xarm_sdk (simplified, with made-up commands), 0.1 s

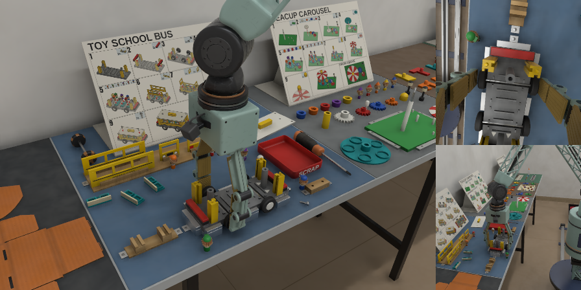R 530 -551 35, 1 0 -100, 2 -100 0, 121. Base. Camera 860 -19 579, -44 -72 -54, -86 51 2
arm.set_servo_cartesian([529.9, -551.1, 35.2, 180.0, -0.3, 1.1])
arm.set_gripper_position(584)
base.move(0.0, 0.0, 0.0)

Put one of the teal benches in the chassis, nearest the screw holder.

arm.set_servo_cartesian([530.0, -551.2, 55.4, 179.9, -0.3, 1.1])
